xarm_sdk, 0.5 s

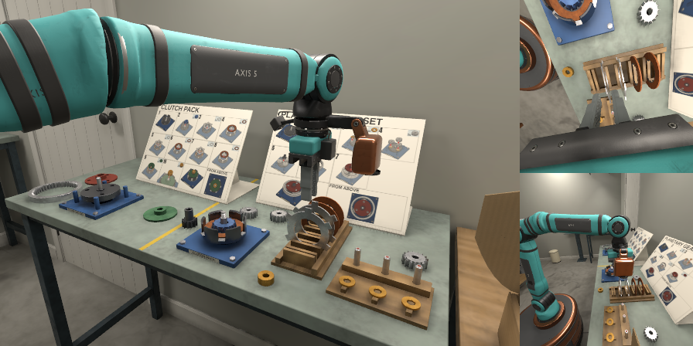R 689 -202 155, 0 0 -100, 100 -2 0, 20. Camera 104 -405 406, 83 45 -32, 47 -88 -1
arm.set_servo_cartesian([689.0, -202.2, 155.0, -179.9, 0.2, 89.1])
arm.set_gripper_position(156)

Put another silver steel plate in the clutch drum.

arm.set_servo_cartesian([689.4, -201.0, 152.1, -180.0, 0.2, 89.1])
